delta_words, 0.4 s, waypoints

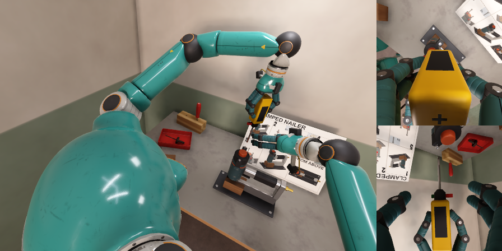R 309 389 468, -18 53 83, -98 -1 -21, 84, tips 0 -51 146, 12 50 147, -12 50 147. L 291 343 554, -1 100 1, 98 1 20, 36, tips 0 27 145, 12 -26 147, -12 -26 147. Base. Camera 754, 5 61 79, 100 -8 0

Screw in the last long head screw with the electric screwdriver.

R left 1 near 1 tipaway 0 open 1t500500499i500500500m500500500 L down 6 tipaway 0 close 15t500477491i500521493m500519494
